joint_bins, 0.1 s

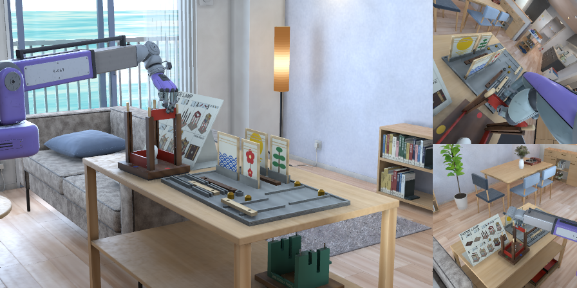R joints -19 94 189 -34 -101 97, 705 123 1032, -3 4 -100, 14 -99 -4, 3, tips 15 37 122, 23 56 121, 6 54 123, -8 30 68, -17 31 61. Torso joints 696. Base. Camera -449 -1935 1399, 54 82 -21, 83 -55 -1

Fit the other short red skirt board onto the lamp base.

128 125 127 128 131 131 0 128 128 128 128 128 128 128 128 128 128 128 128 128 128 128 128 128 128 128
